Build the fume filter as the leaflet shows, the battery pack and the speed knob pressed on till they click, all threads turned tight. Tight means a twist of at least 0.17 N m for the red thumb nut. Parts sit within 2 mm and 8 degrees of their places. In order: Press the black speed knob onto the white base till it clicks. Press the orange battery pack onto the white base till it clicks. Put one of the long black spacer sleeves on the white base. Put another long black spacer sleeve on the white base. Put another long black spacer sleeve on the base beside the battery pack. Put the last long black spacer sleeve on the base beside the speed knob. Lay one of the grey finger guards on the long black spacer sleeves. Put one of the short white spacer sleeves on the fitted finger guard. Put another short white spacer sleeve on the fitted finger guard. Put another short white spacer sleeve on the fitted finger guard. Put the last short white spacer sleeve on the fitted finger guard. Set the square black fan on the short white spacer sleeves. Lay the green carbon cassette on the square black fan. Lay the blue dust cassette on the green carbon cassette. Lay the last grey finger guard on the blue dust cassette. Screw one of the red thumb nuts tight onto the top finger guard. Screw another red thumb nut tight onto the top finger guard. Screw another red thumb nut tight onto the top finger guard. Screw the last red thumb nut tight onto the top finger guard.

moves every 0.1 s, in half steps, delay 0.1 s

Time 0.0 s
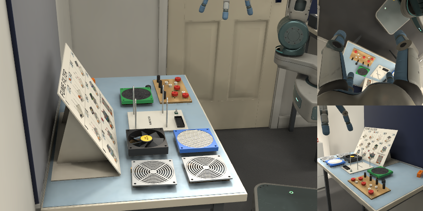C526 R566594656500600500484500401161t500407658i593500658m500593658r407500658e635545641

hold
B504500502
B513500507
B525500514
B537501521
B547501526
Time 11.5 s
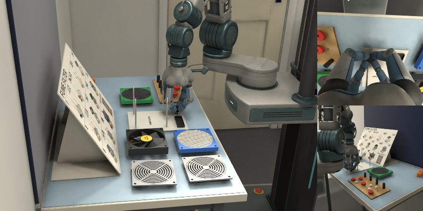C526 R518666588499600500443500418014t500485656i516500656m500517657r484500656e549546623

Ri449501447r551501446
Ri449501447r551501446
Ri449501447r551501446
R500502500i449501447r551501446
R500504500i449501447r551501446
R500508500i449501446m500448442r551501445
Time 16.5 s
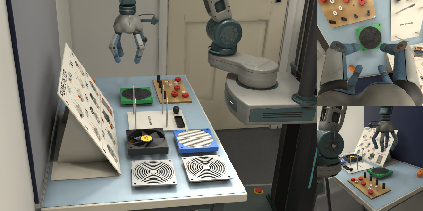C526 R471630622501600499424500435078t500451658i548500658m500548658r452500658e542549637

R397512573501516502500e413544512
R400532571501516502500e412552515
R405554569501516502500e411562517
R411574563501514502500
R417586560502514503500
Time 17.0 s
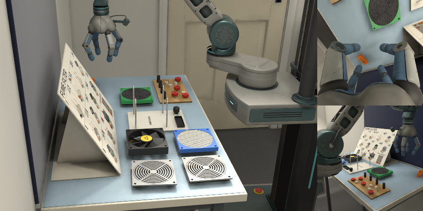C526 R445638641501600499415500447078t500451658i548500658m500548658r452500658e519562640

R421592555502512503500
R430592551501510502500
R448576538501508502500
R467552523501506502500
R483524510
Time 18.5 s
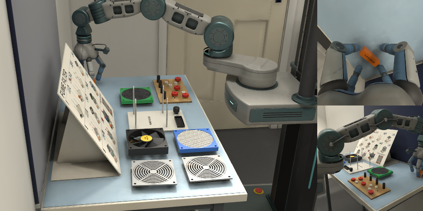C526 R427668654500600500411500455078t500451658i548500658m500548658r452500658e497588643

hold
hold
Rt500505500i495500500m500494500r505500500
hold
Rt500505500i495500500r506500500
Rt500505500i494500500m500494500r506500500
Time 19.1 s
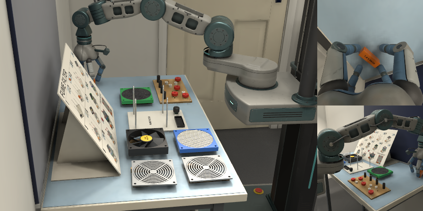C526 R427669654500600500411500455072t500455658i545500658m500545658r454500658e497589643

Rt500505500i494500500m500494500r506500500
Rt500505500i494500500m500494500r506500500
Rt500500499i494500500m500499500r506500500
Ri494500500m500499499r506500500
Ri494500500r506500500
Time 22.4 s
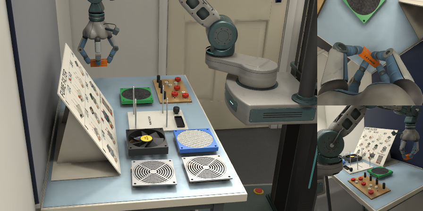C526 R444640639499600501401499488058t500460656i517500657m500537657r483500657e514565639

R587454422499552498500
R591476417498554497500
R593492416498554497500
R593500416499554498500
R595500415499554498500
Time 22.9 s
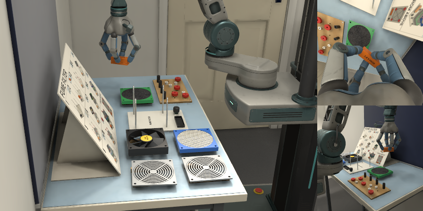C526 R468632618499600501407499536058t500460656i517500657m500537657r483500657e535551632

R594500414499554498500
R593500416497554499500
R593502416497554499500
R593500416499556498500i449500446m500442454e539494501
R593500416499556498500
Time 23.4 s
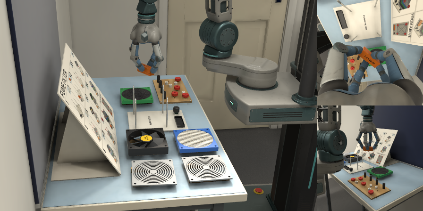C526 R492632596498600500435499576058t500460656i517500657m500537657r483500657e552546630

R591504417499554498500
R590520418499552498500
R584542424499548498500
R567570440499540498500
R548592455499530498500
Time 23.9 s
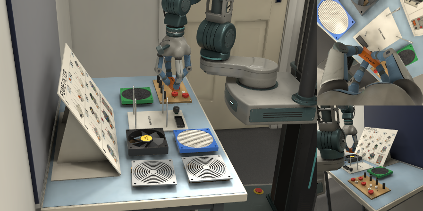C526 R516638575499600501477499597058t500460656i517500657m500537657r483500657e557545628

R527602474497516499500
R512598489497506499500e460506449
R504574500e463510463
R501548502e477510476
R500524500
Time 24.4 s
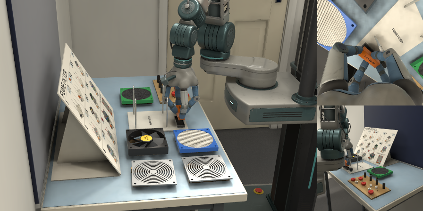C526 R521661570500600501488499599058t500460656i517500657m500537657r483500657e548546615

Ri449501447
hold
hold
R497500499500502500500
R496500500499504498500
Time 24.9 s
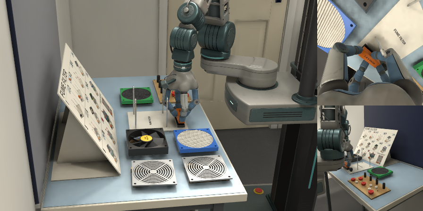C526 R521663570499600500488500599058t500460656i517500657m500537657r483500657e547547614

R496504500
R498506501
R500508500
R502510499
R500510500
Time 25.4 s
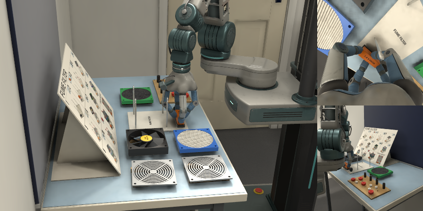C526 R520665570500600500489500599058t500460656i517500657m500537657r483500657e546547613

R500508500
Rt500541478i449501448m500442453r552501446
hold
hold
hold
R500502500
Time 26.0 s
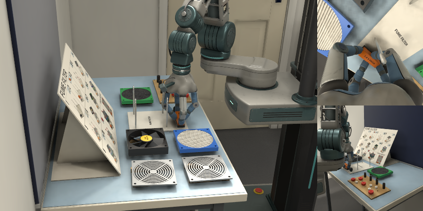C526 R520666570500600500489500599058t500460656i517500657m500537657r483500657e546548611

R500504500
R500508500
R500512500
R500516500
R500520500
R500524500t500542477i448500446m500442456r552500445
R500528500
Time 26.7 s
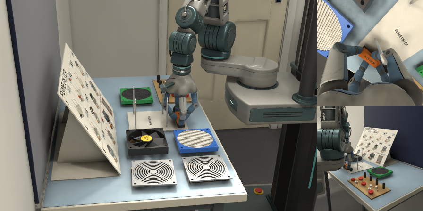C526 R520667570500600500489500599058t500460656i517500657m500537656r483500657e545548611

R500528500e490510485
Re490510487
hold
hold
hold
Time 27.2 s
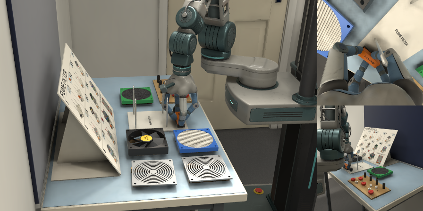C526 R520667570500600500489500599058t500460656i516500657m500537656r483500657e545548611

R500526500
R500520500
R500512500
R500504500
R500500500
R500498500
hold
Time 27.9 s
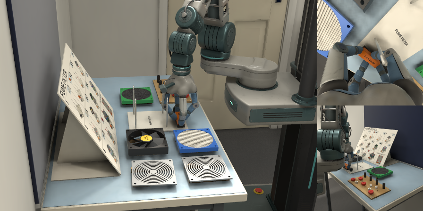C526 R520667570500600501489499599058t500460656i517500657m500537656r483500657e546548611

hold
Rt500523491i468500477m500465483r533500477
R500500500t500501500i500500501m500501500r499500500
Rt500498500i502500500m500502500r498500500
Rt500496500i504500500m500504500r496500500
Rt500490500i516500499m500510500r484500499
Rt500484501i534500499m500515501r466500499
Rt500489501i529500500m500511501r472500500
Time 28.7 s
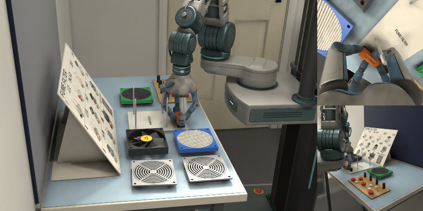C526 R520667570500600500489500599068t500455656i522500657m500542657r478500657e546548611

Rt500498501i518500500m500502501r483500500
R498498501t500506500i505500500m500499500
R498484501t500507500
R501466502500498500500i494500500m500494500r506500500
R505444513500486500500t500512500i488500500m500488500r512500500
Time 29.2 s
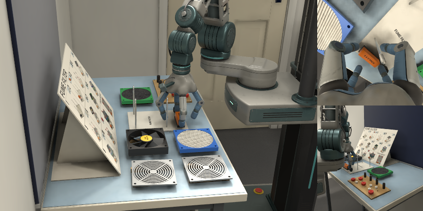C526 R520665570500600500489500599081t500449657i549500657m500549657r452500657e546548612

R507432528500468500500t500512500i488500500m500488500
R510448554500438500500t500512500i488500500m500488500r512500500
R511476574502412499500t500512500i488500500m500488500r512500500
R506492586502396499500t500512500i488500500m500488500r511500500
R498498588500390500500t500512500i489500500m500490500r510500500
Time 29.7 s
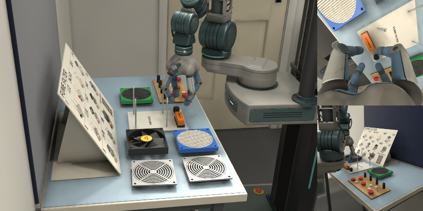C526 R522653581500600500449500586051t500464657i534500657m500534657r466500657e555545629

R490500585500388500500t500505498i492500497m500492497r508500497
R480502584503388501500t500518491i472500485m500472485r528500485
R470502583503386501500t500505498i492500497m500491497r508500497
R464502579502386499500t500517492i476500487m500476487r523500487e507500521
R455506575502392499500t500493505i513500507m500512507r488500507e492502514
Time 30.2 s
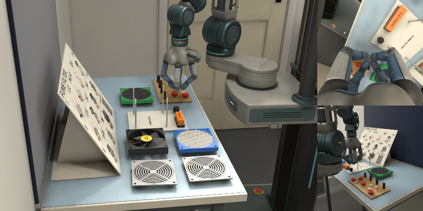C526 R518652603500600500400500501009t500484652i511500650m500511650r489500650e564545641

R453512567500400500500t500502500i495500499m500494498r505500499
R458522548501422502500t500490506i513500507m500512506r487500507
R471530530501450502500m500509504
R487522514501476502500
hold
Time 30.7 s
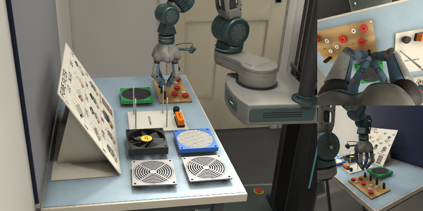C526 R508657619500600500428500430020t500479657i518500656m500518655r482500655e559546642

R500500500
hold
R500502500i501500500
R499510498
R499520498
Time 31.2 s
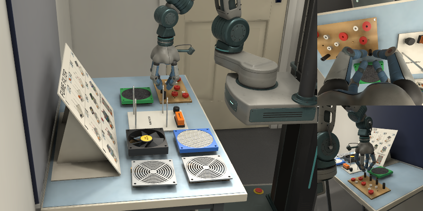C526 R507658619500600500430500428028t500477658i523500658m500523657r477500657e558547642

R500530500
R500534500
R500526500
R500516500
hold
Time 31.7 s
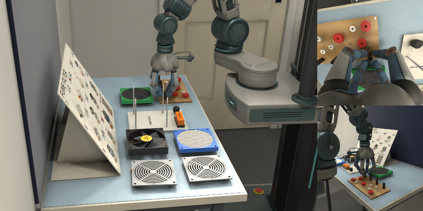C526 R507665619500600500430500428028t500477658i524500658m500523657r477500657e553548640

hold
hold
Rt500505500i495500500m500495500r504500500
hold
Rt500506500i495500500r504500500
R500502500t500506500i495500500m500495500r505500500
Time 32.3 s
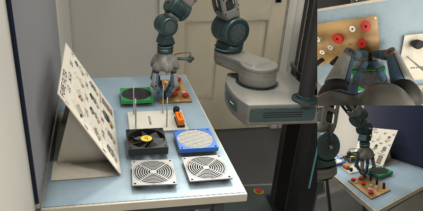C526 R507666619500600500430500428020t500481658i520500658m500519657r480500657e553548639

Rt500506500i495500500m500495500
Rt500506500i495500500m500495500r505500500
Ri495500500m500495500r505500500
Rt500500499i500500499m500500499r505500500
Rt500502499i498500499m500498499r501500500
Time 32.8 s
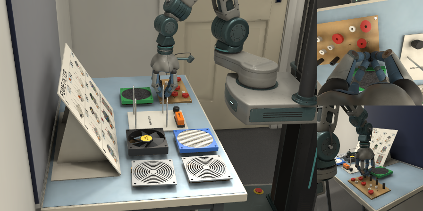C526 R507666619500600500430500428011t500486659i515500658m500516658r485500658e553548639

Rt500507497i492500496m500492496r505500497
Rt500511496i486500494m500486494r510500494
Rt500509496m500487494
hold
hold
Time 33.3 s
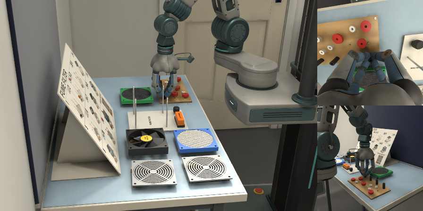C526 R507666619500600500430500428008t500488658i514500658m500515658r486500657e553548639

R498484497t500509495m500487493r510500494
R497466490500498500500i488500493r511500494
R490438474i487500493m500486493
R482418455500496500500m500485492
R474408437500494500500t500510495i485500492m500484492r513500493
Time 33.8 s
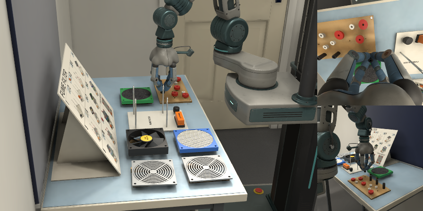C526 R506656615500600500431500427008t500488658i514500658m500515658r487500657e556547640

R468410422500494500500t500511494m500483491
R463420409500494500500
R459434402501492497500
R457458394501490497500
R454480388500490500500
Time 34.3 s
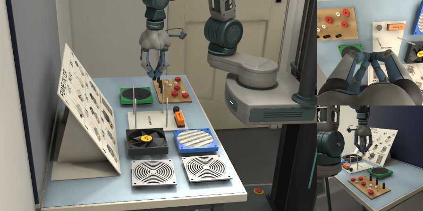C526 R497635593500600500436500423008t500488658i514500658m500515658r487500657e554546634

R453494387500492500500
R455498390498492501500
R462500402498492501500
R469500419499492503500
R479502445
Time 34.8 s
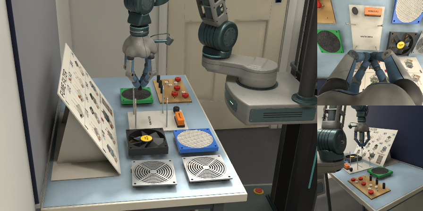C526 R486634565501600500443501418008t500488658i514500658m500515658r487500657e538550614

R487502468498498501500
R493508488e489512492
R498514497
R500512500
hold
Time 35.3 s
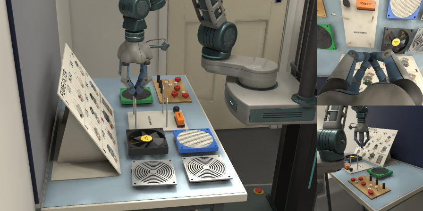C526 R483636559500600500444500417008t500488658i514500658m500515658r487500657e533554608

hold
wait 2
R501502502
R501504502t500510495r513501493
R503508501r513501493
R502512499r513501493
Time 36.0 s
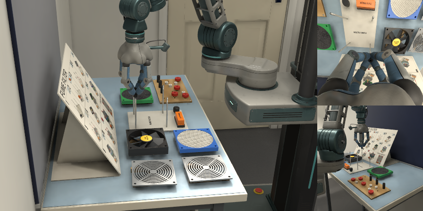C526 R483637559500600500444500417008t500488658i514500658m500515658r487500657e533554608

R500512500r513501493
R498510501r513501493
Rr513501493
R500502500i484501492r513501493
hold
